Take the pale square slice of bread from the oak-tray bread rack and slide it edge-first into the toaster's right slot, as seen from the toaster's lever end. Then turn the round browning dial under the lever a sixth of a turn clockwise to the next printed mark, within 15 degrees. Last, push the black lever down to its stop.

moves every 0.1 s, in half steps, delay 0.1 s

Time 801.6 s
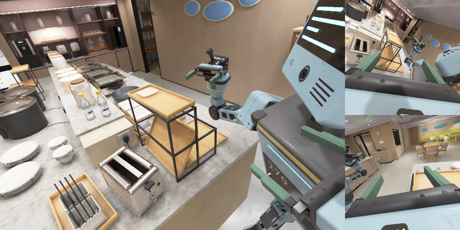C531 R522566422439506421421495561110e557639472 L545562308465507593586464535110e554623217

hold
R502490508499496502500
R505476517498492507500
R509458531497484511500
R513442542496478516500
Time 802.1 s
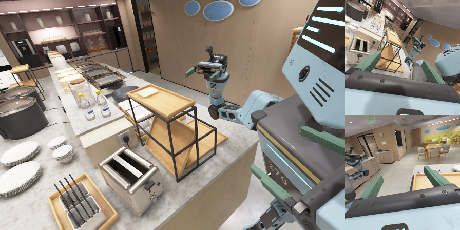C531 R522562425442503418418493557110e557638473 L545562308465507593586464535110e554623217

R516436552494474521500
R517436551492472523500
R517440551492472523500
R518444553490472524500
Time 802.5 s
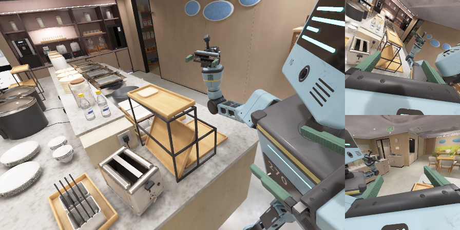C531 R526548436461492408410482540110e556630475 L545562308465507593586464535110e554623217

R520450552489474524500
R520454552487474525500
R522458552485476525500
R524464551483478526500
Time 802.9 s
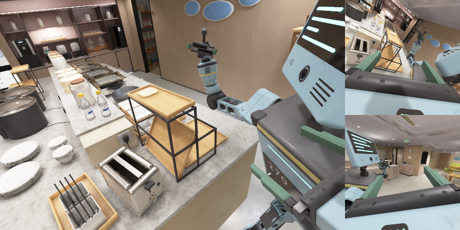C531 R531538448483478404409467524110e555623476 L545562308465507593586464535110e554623217

R524468551483478526500
R524472551482478524500
R525478549482478524500
R527482548482478524500
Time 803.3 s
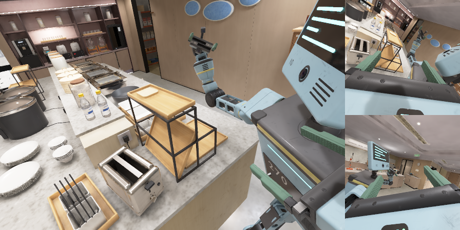C531 R536531459505464407414452514110e553618476 L545562308465507593586464535110e554623217

R529484548483478526500
R529486548481476527500
R526490546482476524500
R526492544482478524500
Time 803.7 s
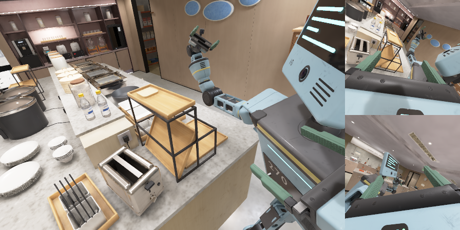C531 R542528470528455415423437508110e548615474 L545562308465507593586464535110e554623217

R526492544483478526500
R525494547483478526500
R525496547481478527500
R522498546482478524500
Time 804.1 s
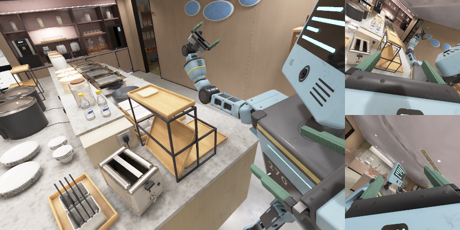C531 R547527479548452426434425505110e542609471 L545562308465507593586464535110e554623217

R520498544482478524500
R520498544482478524500
R518500545482478524500
R515500543481478527500
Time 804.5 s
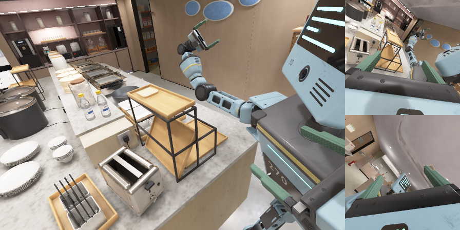C531 R551527489568454443448415506110e537603467 L545562308465507593586464535110e554623217

R513502542481476527500
R512502540483476526500
R511504536485476525500
R508504535485476525500
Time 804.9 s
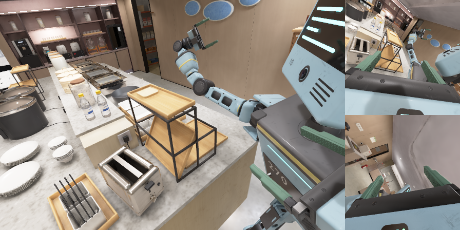C531 R554528499586465464467406512110e534594463 L545562308465507593586464535110e554623217

R505504532484476524500
R505504530484476524500
R502506529485476525500
R499508525485476527500
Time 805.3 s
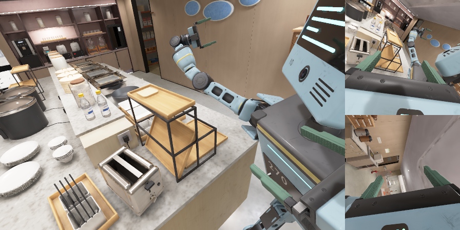C531 R555529506596479484482403518110e533585459 L545562308465507593586464535110e554623217

R496508522485476525500
R496510520485476525500
R493512519485476525500
R491512517485476525500
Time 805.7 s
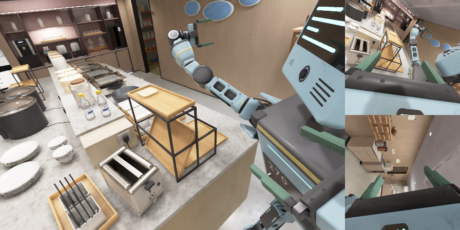C531 R555531510600495501495404526110e533576455 L545562308465507593586464535110e554623217

R488514516485476525500
R486516515485476525500
R481520514484476524500
R478522511484474524500
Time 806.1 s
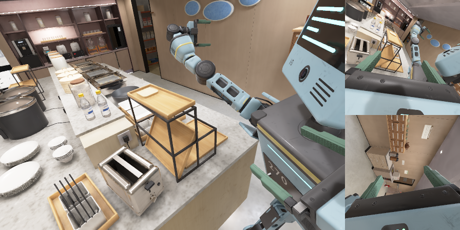C531 R551534514596518521509409540110e534569451 L545562308465507593586464535110e554623217

R478522509483476526500
R475522507483476526500
R475522507484476524500
R470524505484474524500
